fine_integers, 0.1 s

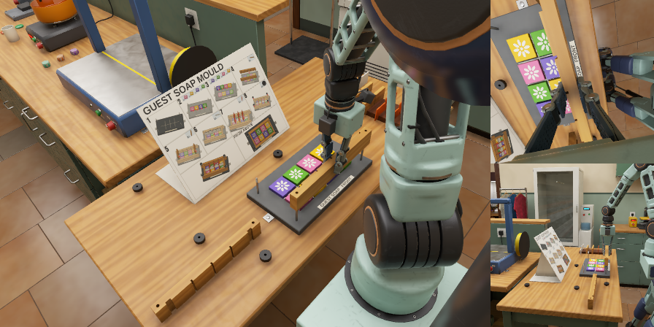R 300 -217 120, 0 0 -100, -100 -1 0, 21. Base. Camera -51 341 774, 56 -44 -70, -69 -72 -10
30016,-21694,11999,-22292,22129,-6,2130,0,0,0

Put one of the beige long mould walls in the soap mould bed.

30026,-21687,11643,-22298,22119,-8,1301,-14,3,0
